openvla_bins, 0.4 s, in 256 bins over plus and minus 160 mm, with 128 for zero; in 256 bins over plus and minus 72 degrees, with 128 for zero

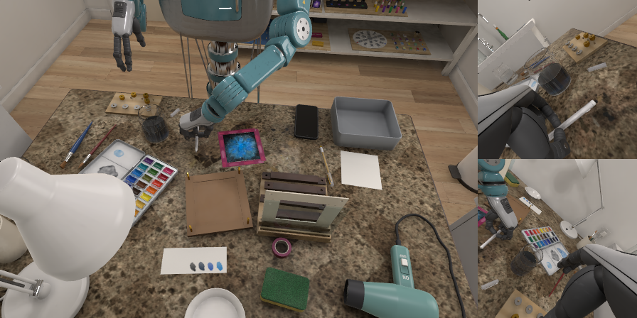R -299 -301 818, 1 59 81, -18 80 -58, 96, tips 15 -12 123, 21 106 124, 4 106 125. L -128 -63 863, -1 54 84, 100 -3 3, 0, tips 18 -37 106, 19 -53 108, 7 -45 63. Base. Camera 672, 0 -60 -80

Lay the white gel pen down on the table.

128 128 128 128 128 128 255 128 128 128 128 128 128 128 128 128 128 131 132 128 129 129 1 128 128 128 128 128 128 128 128 128 128 128 128
